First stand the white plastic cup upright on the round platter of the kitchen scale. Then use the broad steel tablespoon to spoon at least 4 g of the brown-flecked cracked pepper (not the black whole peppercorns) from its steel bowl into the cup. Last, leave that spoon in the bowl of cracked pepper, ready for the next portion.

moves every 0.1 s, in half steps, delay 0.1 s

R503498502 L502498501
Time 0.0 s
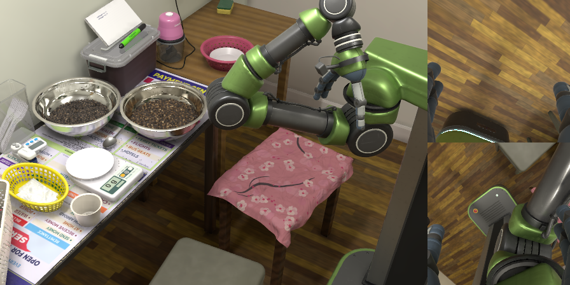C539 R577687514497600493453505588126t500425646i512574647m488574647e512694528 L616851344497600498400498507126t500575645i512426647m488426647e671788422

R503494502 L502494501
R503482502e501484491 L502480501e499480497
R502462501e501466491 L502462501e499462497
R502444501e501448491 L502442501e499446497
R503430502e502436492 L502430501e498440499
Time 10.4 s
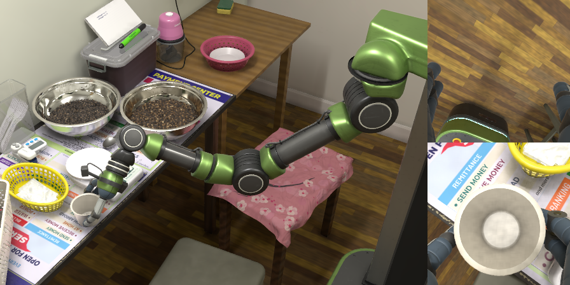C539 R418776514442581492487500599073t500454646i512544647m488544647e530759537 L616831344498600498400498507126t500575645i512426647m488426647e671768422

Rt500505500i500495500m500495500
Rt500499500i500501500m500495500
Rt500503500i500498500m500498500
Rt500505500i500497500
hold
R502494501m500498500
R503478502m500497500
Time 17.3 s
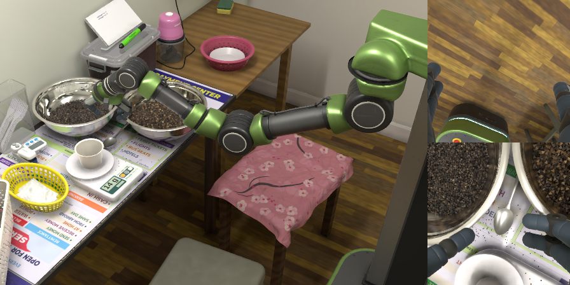C539 R421759599488594532599512502050t500466631i512533632m488533632e522743560 L616831344498600498400498507126t500575645i512426647m488426647e671768422

R492558479486502485500
R494560480488502486500
R496560484490500489500
R499560486492498493500
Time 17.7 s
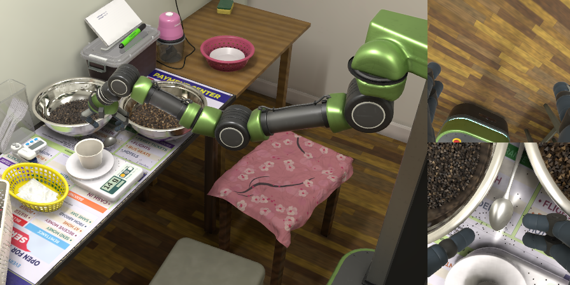C539 R419769596497597525600503500050t500466631i512533632m488533632e520738560 L616831344498600498400498507126t500575645i512426647m488426647e671768422

R499556490494498494500
R501552494495498497500
R501544498
R503538499496498500500
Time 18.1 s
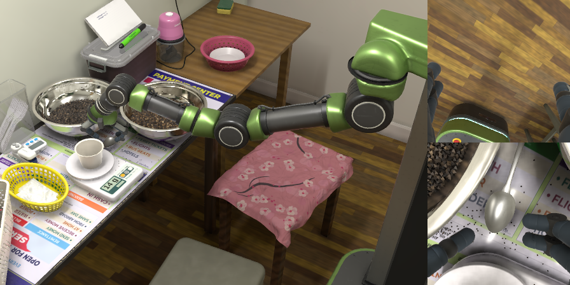C539 R419779594500598521600500501050t500466631i512533632m488533632e519737560 L616831344498600498400498507126t500575645i512426647m488426647e671768422

R503524502
hold
hold
hold
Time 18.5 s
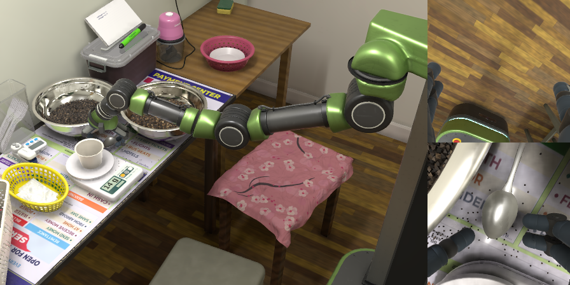C539 R419782594500598520600500502050t500466631i512533632m488533632e520737561 L616831344498600498400498507126t500575645i512426647m488426647e671768422

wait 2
R502498501
R502500504497496501500
R502504508495494501500
R504506512493492500500
R504506512492492502500
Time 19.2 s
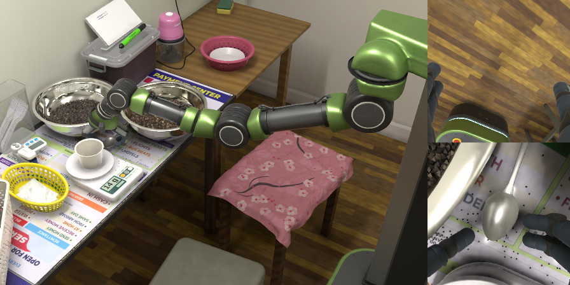C539 R419783595499598519600500504050t500466631i512533632m488533632e520737561 L616831344498600498400498507126t500575645i512426647m488426647e671768422

R503506514493492500500
R503506514493494500500
R503506514493496500500
R503506514
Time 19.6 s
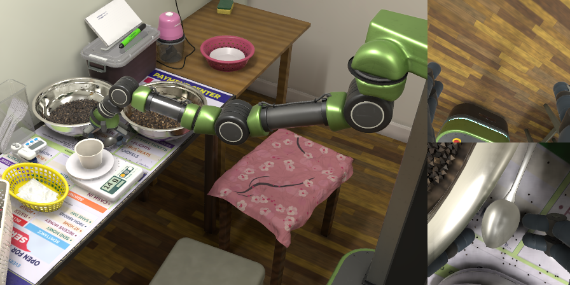C539 R419784597499599514600500508050t500466631i512533632m488533632e520735564 L616831344498600498400498507126t500575645i512426647m488426647e671768422

R502508508
R502508504
R502510501
R503510499
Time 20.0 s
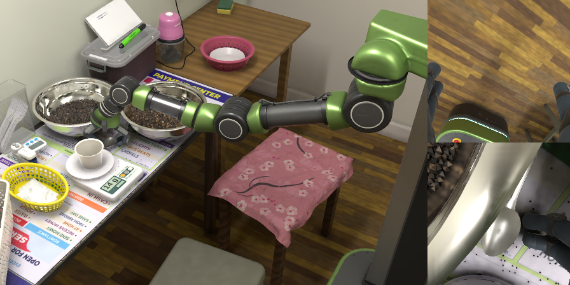C539 R419786598499599513600500508050t500466631i512533632m488533631e520734565 L616831344498600498400498507126t500575645i512426647m488426647e671768422

R503498499
hold
hold
Rm500501501
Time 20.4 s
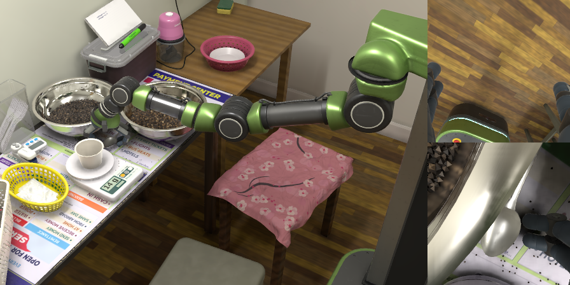C539 R419786598499599513600500508050t500466631i512533632m488533631e520734565 L616831344498600498400498507126t500575645i512426647m488426647e671768422

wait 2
Rt500503499i500498499m500498500
Rt500505498i500496498m500495499
Ri500496499
Rt500504499i500496499
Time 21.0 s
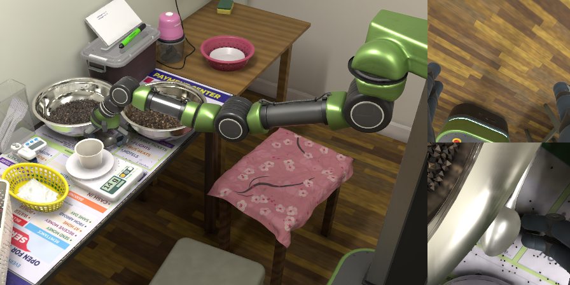C539 R419786598499599513600500508044t500469630i512530631m488530631e520734565 L616831344498600498400498507126t500575645i512426647m488426647e671768422

Rt500505500i500495500m500495500
Rt500505500i500495500m500495500
Rt500499500i500501500m500495500
R503500502i500501500m500495500
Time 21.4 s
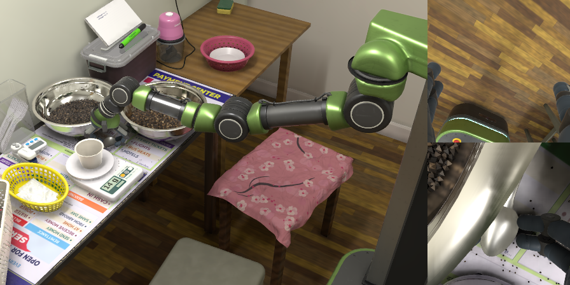C539 R419786598498599513600500508036t500473630i512527631m488524631e520734565 L616831344497600498400498507126t500575645i512426647m488426647e671768422

Rm500495500
Rt500501500i500499500m500500499
R502500501t500505499i500497499m500500499
Rm500499499
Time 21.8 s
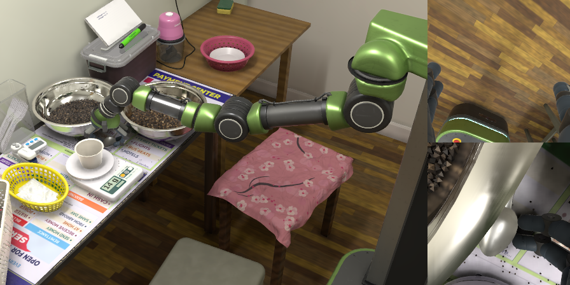C539 R419786598499599513600500508036t500472629i512527631m488522630e520734565 L616831344498600498400498507126t500575645i512426647m488426647e671768422

Ri500497499
Rt500504498
Rt500505498i500496499m500497499
hold
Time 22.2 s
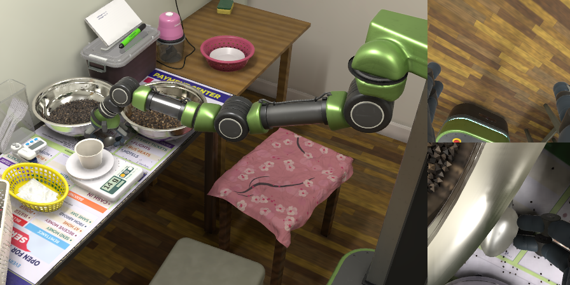C539 R419786598499599513600500508034t500474629i512527630m488522630e520734565 L616831344498600498400498507126t500575645i512426647m488426647e671768422

Ri500495499m500496499
Rt500505499m500495499
Rt500506498i500494498m500495498
hold
Rm500495498
Rt500506498
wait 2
R498488492504498498500
R494478482506496494500
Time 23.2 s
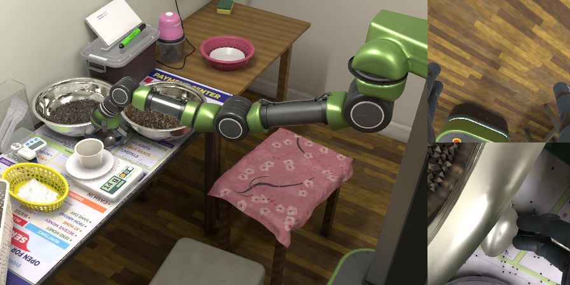C539 R419786598499599513600500508032t500474629i512526630m488521630e520734565 L616831344498600498400498507126t500575645i512426647m488426647e671768422

R494462475502492492500
R498448473494490491500
R504434474483488494500
R511428474472486497500t500505499i500494499m500496499
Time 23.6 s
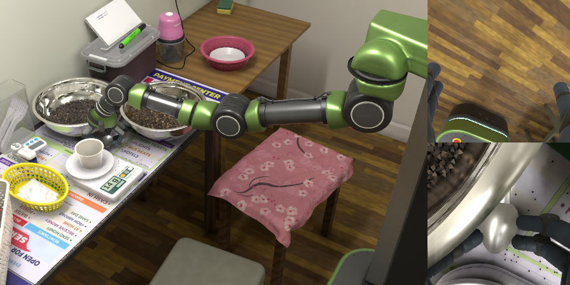C539 R418782595502599514599497511029t500477628i512525630m488519629e517730564 L615831344498600498400498507126t500575645i512426647m488426647e671768422

R517430475464484502500t500502500i500498500
R522434478460482508500t500500501i500500501m500497499
R527438479457482514500t500500501m500496499
R528442477455482517500t500502500i500500501
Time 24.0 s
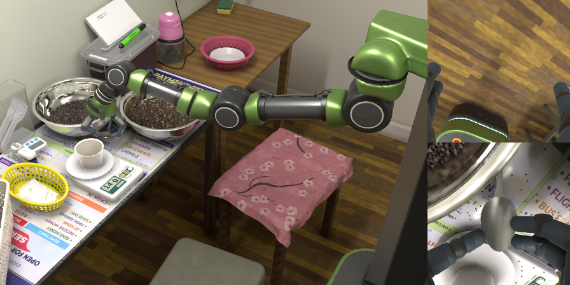C539 R420771590501600495598500521025t500478629i512520629m488520630e518727569 L616831344498600498400498507126t500575645i512426647m488426647e671768422

R525440466458482515500t500503499i500499500m500495499
R522436452462484512500t500504498m500495498
R513434436471488506500t500505498i500498499
R510434426479492499500t500503499
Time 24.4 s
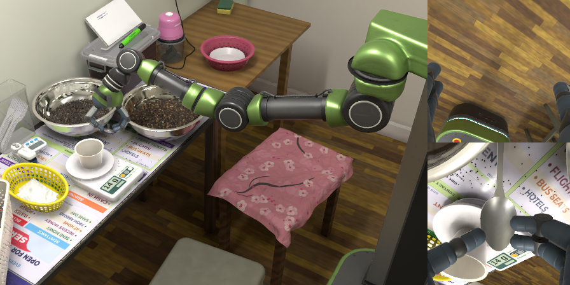C539 R423763585495597476595512528024t500478629i512520629m488519630e521730572 L616831344498600498400498507126t500575645i512426647m488426647e671768422

R504430423487496494500i500500499
R504422428492496493500t500501501i500501501
R506408448501494498500m500495498
R513402471509490501500
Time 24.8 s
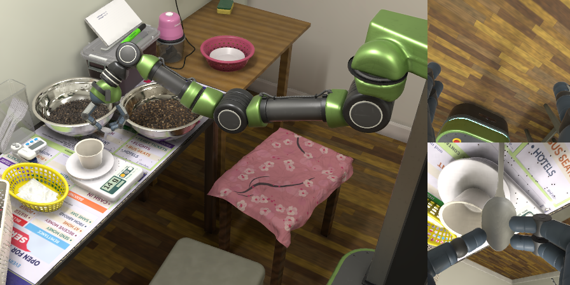C539 R424752573497594467594514530024t500478629i512519629m488519630e519729569 L616831344498600498400498507126t500575645i512426647m488426647e671768422

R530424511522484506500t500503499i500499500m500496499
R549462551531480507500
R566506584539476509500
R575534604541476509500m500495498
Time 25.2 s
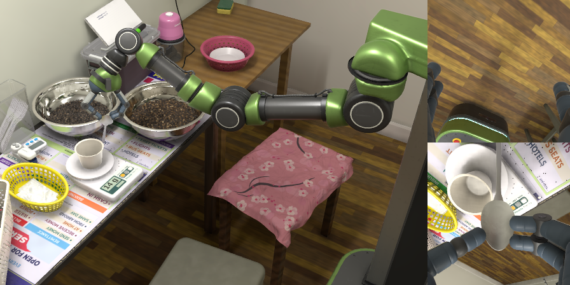C539 R428740574497597477591512539023t500478630i512519630m488518630e519729569 L616831344498600498400498507126t500575645i512426647m488426647e671768422

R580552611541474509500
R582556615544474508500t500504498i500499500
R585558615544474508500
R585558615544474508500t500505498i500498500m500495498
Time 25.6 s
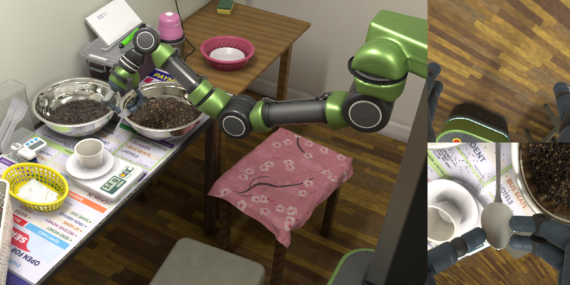C539 R438747589494600496585507552023t500478630i512519630m488518630e524738572 L616831344498600498400498507126t500575645i512426647m488426647e671768422

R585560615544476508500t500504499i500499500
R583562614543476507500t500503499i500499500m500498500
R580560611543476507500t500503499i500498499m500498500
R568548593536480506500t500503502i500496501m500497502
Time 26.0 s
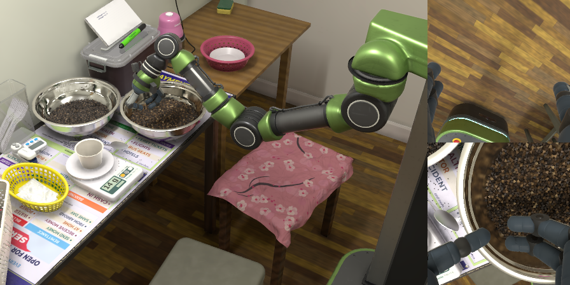C539 R451757608487597519577498563015t500483628i512517630m488513629e534751575 L616831344497600498400498507126t500575645i512426647m488426647e671768422

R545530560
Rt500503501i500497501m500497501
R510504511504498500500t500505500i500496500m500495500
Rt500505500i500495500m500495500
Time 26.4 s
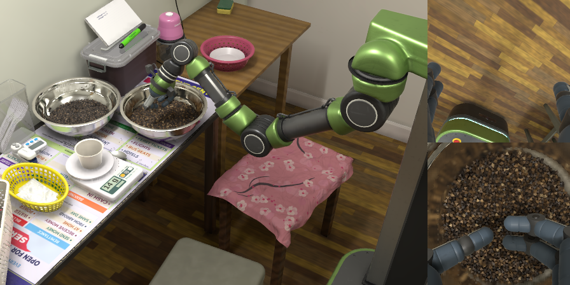C539 R459763620483593532572489569009t500486630i512514630m488510631e541758577 L616831344497600498400498507126t500575645i512426647m488426647e671768422

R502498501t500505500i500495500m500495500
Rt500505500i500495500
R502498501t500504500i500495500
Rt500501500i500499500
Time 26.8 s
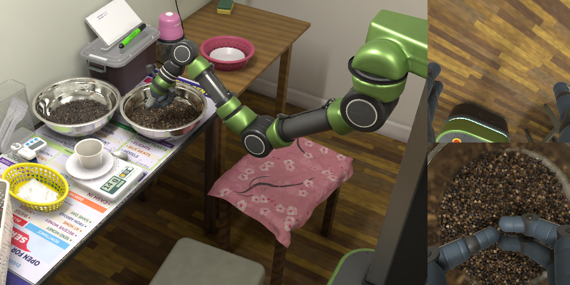C539 R459763620483593533571489569000t500492629i512508630m488505631e541759577 L616831344498600498400498507126t500575645i512426647m488426647e671768422

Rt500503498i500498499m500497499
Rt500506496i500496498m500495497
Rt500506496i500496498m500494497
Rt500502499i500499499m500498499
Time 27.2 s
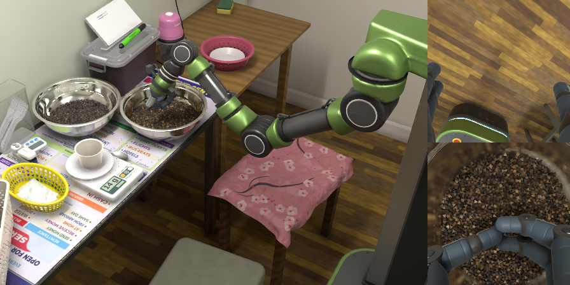C539 R459763620483593533571489569000t500495628i512505630m488504630e541759577 L616831344498600498400498507126t500575645i512426647m488426647e671768422

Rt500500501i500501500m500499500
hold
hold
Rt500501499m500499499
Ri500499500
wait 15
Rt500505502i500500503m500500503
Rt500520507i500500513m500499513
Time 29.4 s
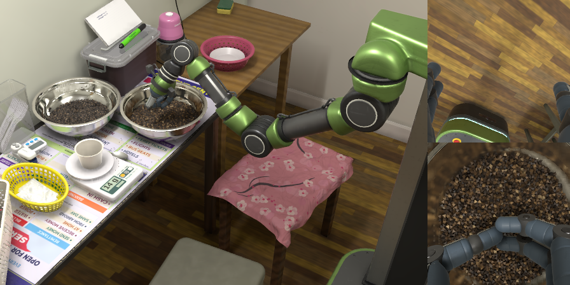C539 R459763620483593533571489569000t500495629i512506630m488504630e541759577 L616831344498600498400498507126t500575645i512426647m488426647e671768422

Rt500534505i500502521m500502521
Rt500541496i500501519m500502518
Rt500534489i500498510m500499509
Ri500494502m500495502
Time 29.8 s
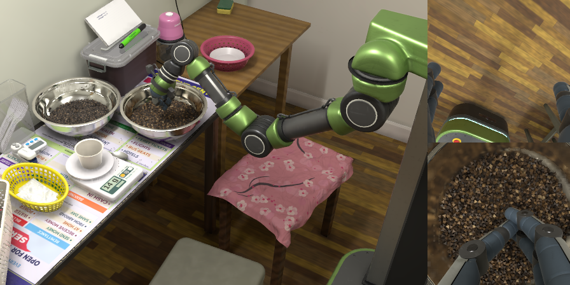C539 R459763620483593533571489569000t500519645i512520656m488519656e541759577 L616831344498600498400498507126t500575645i512426647m488426647e671768422

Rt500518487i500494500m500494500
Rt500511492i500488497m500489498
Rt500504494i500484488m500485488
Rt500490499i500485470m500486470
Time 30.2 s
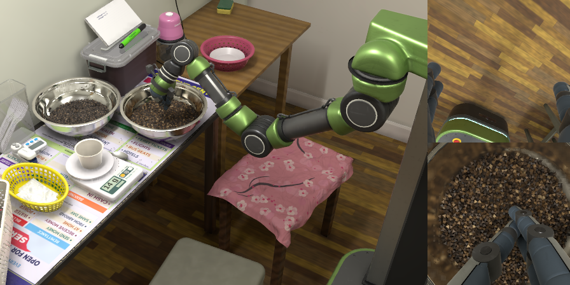C539 R459763620483593533571489569000t500519644i512519656m488519657e541759577 L616831344498600498400498507126t500575645i512426647m488426647e671768422

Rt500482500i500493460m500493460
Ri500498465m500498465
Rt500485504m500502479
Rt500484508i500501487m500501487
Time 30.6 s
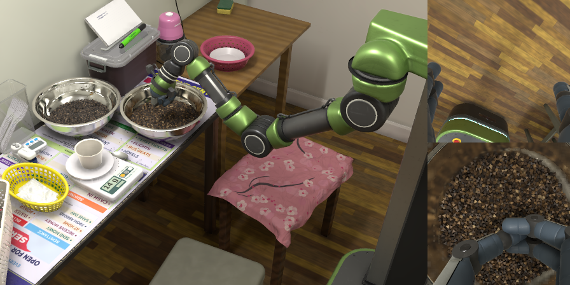C539 R459763620483593533571489569000t500523630i512513624m488513624e541759577 L616831344498600498400498507126t500575645i512426647m488426647e671768422

Rt500481512i500501490m500501490
R503496499t500480514
R495490490497504505500t500475518
R485480475494510510500t500474519m500500494
R471466455488518516500t500473519i500501494m500501494
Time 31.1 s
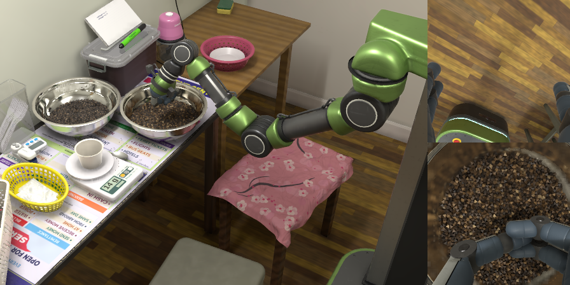C539 R458763620482593532572490569000t500524625i512515619m488515619e541759576 L616831344498600498400498507126t500575645i512426647m488426647e671768422

R458456437484524523500
R449452427479528527500
R444456419477530530500t500472519
R442466418477532530500i500502493m500502493
